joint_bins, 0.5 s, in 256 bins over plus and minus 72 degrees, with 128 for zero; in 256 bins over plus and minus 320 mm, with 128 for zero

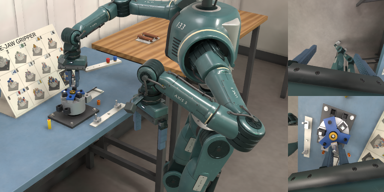R joints 90 23 -102 77 -86 78 -31, 533 -106 134, -1 1 -100, 100 -9 -1, 15. L joints -44 66 64 135 91 -115 61, 232 420 238, -1 -1 -100, 58 -82 0, 110. Torso joints 482. Base. Camera 273 1456 945, -2 -87 -48, -100 1 3

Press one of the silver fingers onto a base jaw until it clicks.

126 127 127 126 127 127 127 15 128 128 128 128 128 128 128 255 128 128 128 128
